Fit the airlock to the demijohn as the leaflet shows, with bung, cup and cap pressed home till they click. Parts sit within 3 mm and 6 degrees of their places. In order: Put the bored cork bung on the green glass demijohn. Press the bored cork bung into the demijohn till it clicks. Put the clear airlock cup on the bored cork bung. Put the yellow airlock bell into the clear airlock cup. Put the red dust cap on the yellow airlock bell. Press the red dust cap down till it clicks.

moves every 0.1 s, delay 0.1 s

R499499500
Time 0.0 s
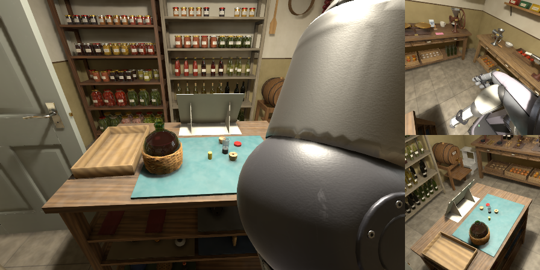C528 R587508304533584543554520419081t513490603i518589604m503590605r489590602e519520270

B504499499
B513498498
B525496496
B538494494
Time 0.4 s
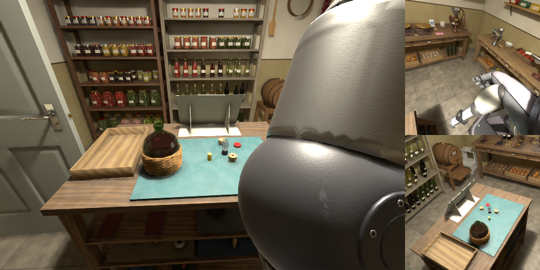C528 R587508305532584543554521419081t513490603i518589604m503590605r489590602e519520270

B548492492
B556491490
R499500501 B561490490
B563490489
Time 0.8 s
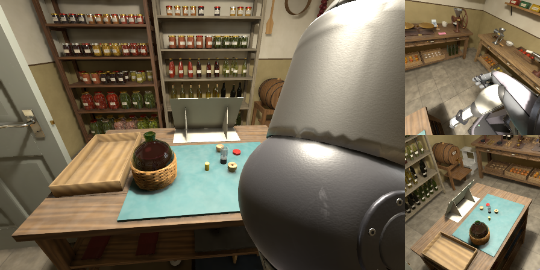C528 R587508305532584543554521419081t513490603i518589604m503590605r489590602e519520267

B562490489
B558490490
B552491492
B544493493
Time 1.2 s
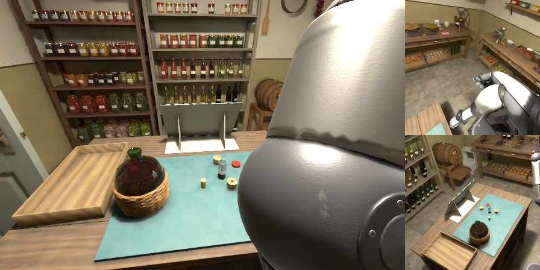C529 R587508305533584543554520419081t513490603i518589604m503590605r489590602e519520269

B534495494
B521497496
B509499498
hold
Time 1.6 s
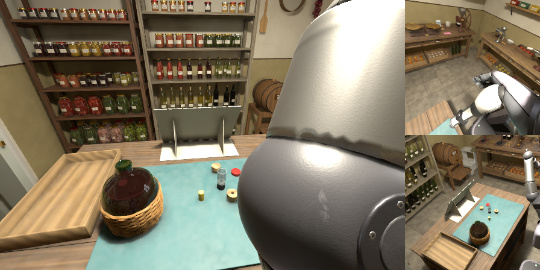C529 R587509304533584543554520418081t513490603i518589604m503590605r489590602e519520268

hold
hold
hold
hold
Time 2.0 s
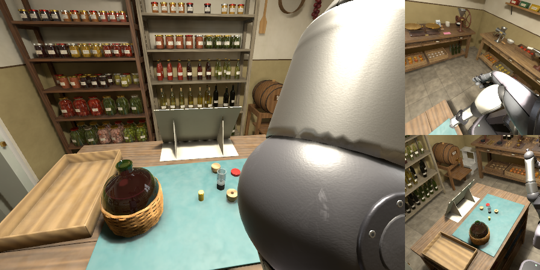C528 R587508305532584543554521419081t513490603i518589604m503590605r489590602e519520270

hold
hold
R499500500500499500500
R500503503499497502500
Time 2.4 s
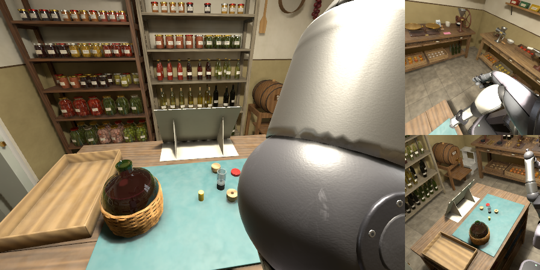C528 R587508305532584543554521419081t513490603i518589604m503590605r489590602e519520270

R501509508499492504500
R503517515498485507500
R505525523498477511500e505499501
R504533530497470514500e507499503
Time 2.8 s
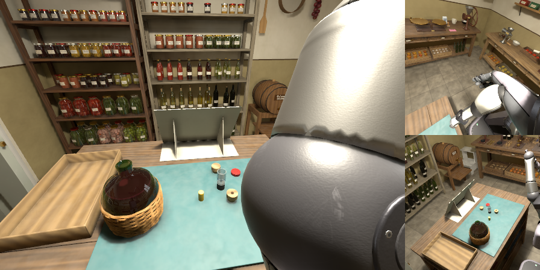C528 R587511307526586544560522423081t513490603i518589604m503590605r489590602e519520269

R503541536498463516500e509499503
R499547541500457517500e510498502
R494551544504452518500e512498501
R488553547508448518500e513497501
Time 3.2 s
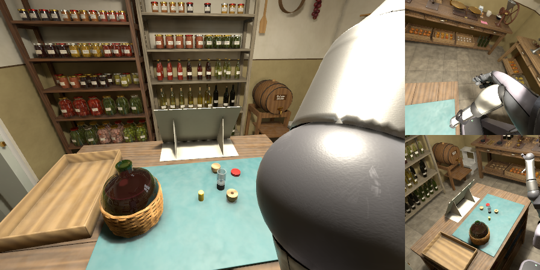C528 R587526320487589545583534455081t513490603i518589604m503590605r489590602e522520270

R482554548513447517500e514497501
R477554547518447515500e515497500
R473552545524450513500e516497500
R471549542528454510500e517497500
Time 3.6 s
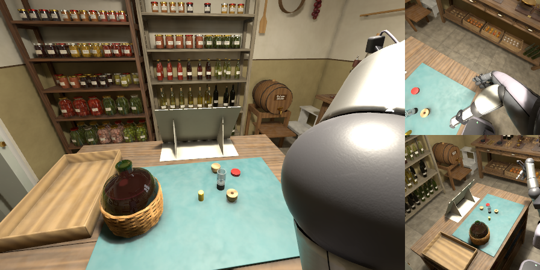C528 R580544336446576535584553514081t513490603i518589604m503590605r489590602e527519271

R469546538532460508500e517497500
R469543534534466505500e517498500
R471542529534474502500e517498499
R473541525532481499500e517498499
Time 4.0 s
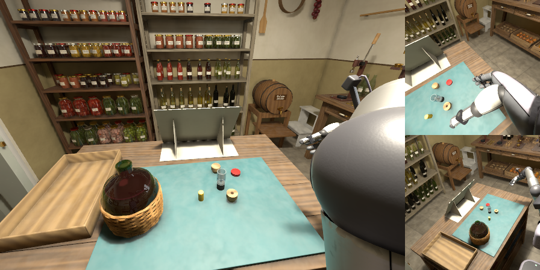C528 R571557347426561528563548561081t513490603i518589604m503590605r489590602e532518271

R475541519529488497500e516498499
R477541514525494495500e515499499
R479542509520498493500e514499499
R481542504515501492500e514500499
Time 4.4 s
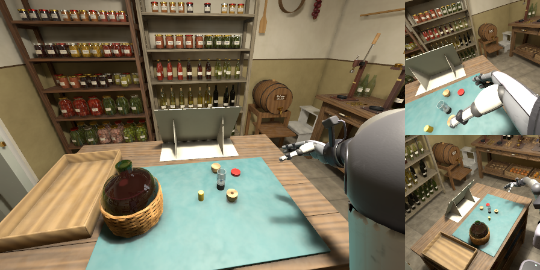C528 R562573355422551535550519585081t513490603i518589604m503590605r489590602e537517271

R482542499510503491500e513500499
R483540495506503491500e511500498
R483537491502503491500e510500499
R484533490500502491500e509500499
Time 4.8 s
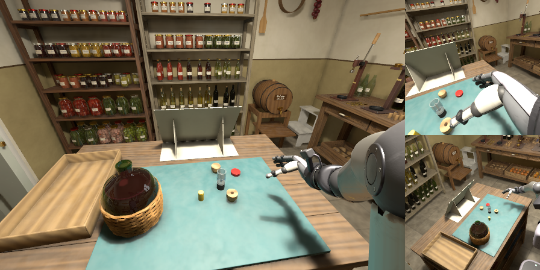C528 R556586355427554543553504585081t513490603i518589604m503590605r489590602e542517270

R486528490499501492500e507499499
R489522491498501494500e506500499
R492515492498500496500e504500499
R495509495e503500499
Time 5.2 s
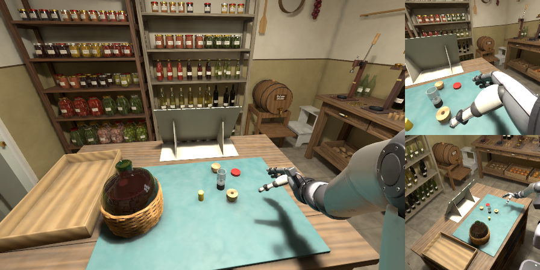C528 R553595353433560544554500584081t513490603i518589604m503590605r489590602e544517270

Re501500500
R498501499
hold
hold
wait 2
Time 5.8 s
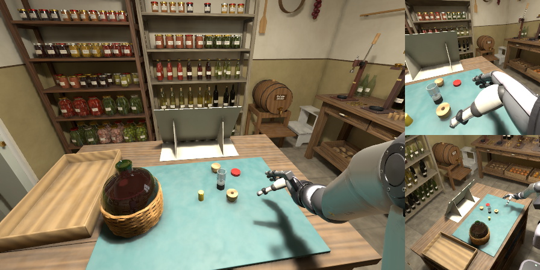C528 R552598352434561543554500584081t513490603i518589604m503590605r489590602e545517270

R499498499
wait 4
Rm500497500
Ri498500500m500480498r500487501
Ri496500500m501457483r500463494
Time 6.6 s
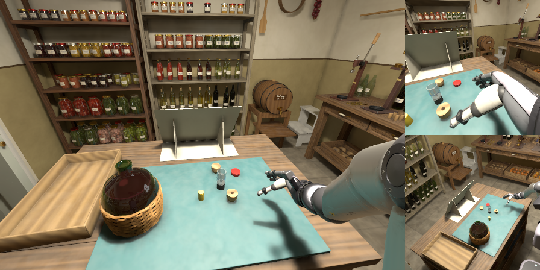C528 R552597351434561543554500584081t513490603i518589604m503590605r489590602e545517270

Ri496500500m502454463r502448471
Ri497500500m501471463r502460456
Rm501490478r502484464
Rr501497483
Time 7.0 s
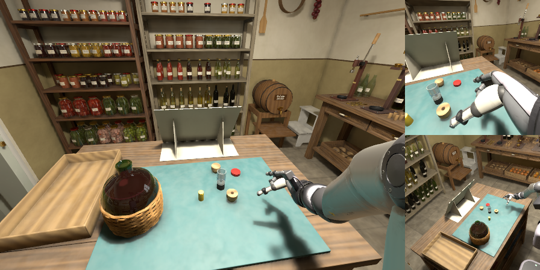C528 R552597351434561543554500584062t513490603i514589604m505539572r491536576e545517270

Rm500499496r500499494
Rr500499496
R498501500
R497504500499499500500m500500499e506501501
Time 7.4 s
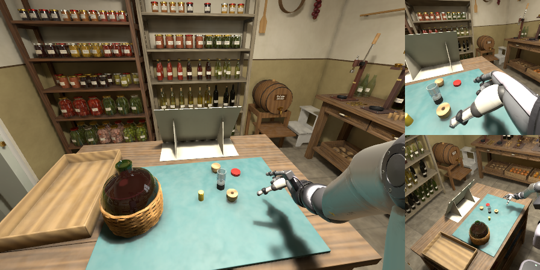C528 R552597351434561543554500584061t513489603i513589604m505537564r492533557e545517270

R494509501497498500500e514502502
R491515502494496501500e524504503
R488520503493494502500e533507505
R485524503492492502500e542512506
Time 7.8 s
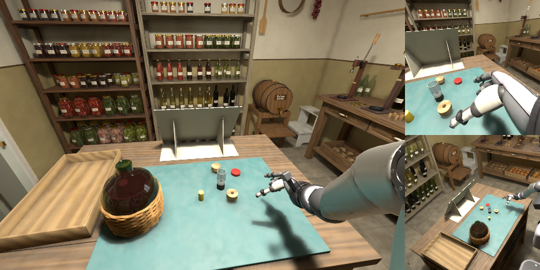C528 R550600352433562540553503585061t513489603i513589604m505537563r492533555e548518270

R482524505493490502500e549517505
R481522506494489501500e554523504
R482518509496489501500e557529503
R485514512498490500500e559534501
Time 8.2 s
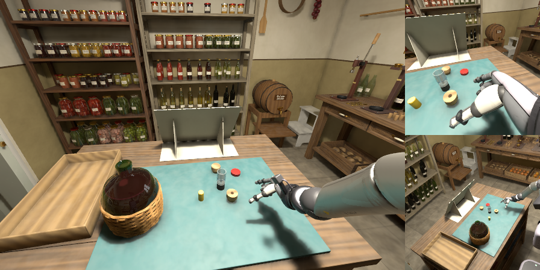C528 R546607353428563529545511589061t513489603i513589604m505537563r492533555e563523272

R489509515501491500500e559540500
R495503517503494499500e556545497
R502499519505497499500e551548495
R509495521506500498500e546550493
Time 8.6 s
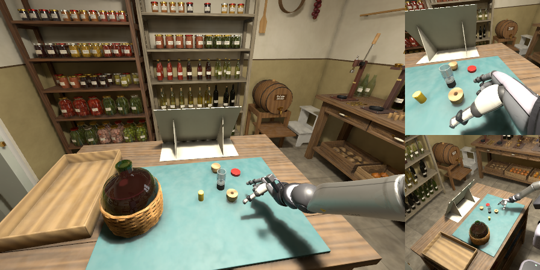C528 R541612357425564519534512593061t513489603i513589604m505537563r492533555e582535272

R515494521506502498500e539550492
R520493520506504498500e533547491
R522494517506505498500e526542491
R522495514505506499500e520536492
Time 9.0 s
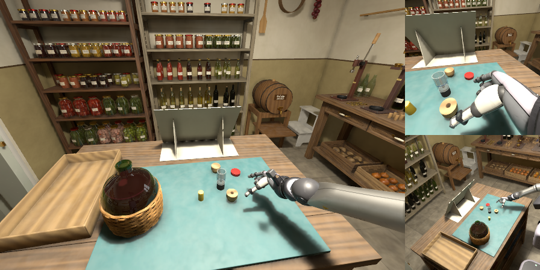C528 R545610364427564524535505594061t513489603i513589604m505537563r492533555e596551270

R519496510503506499500e514529493
R514497507e509520495
R507499504501502499500e505512497
R503499501e502505499
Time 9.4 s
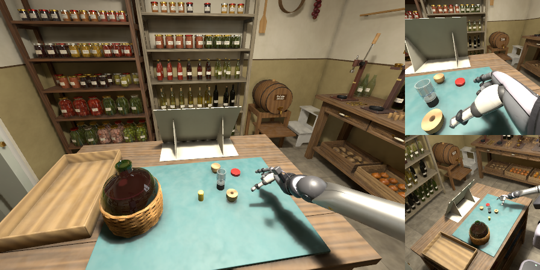C528 R551609368429564530540501592061t513489603i513589604m505537563r492533555e601561267

Re501502499
hold
hold
hold
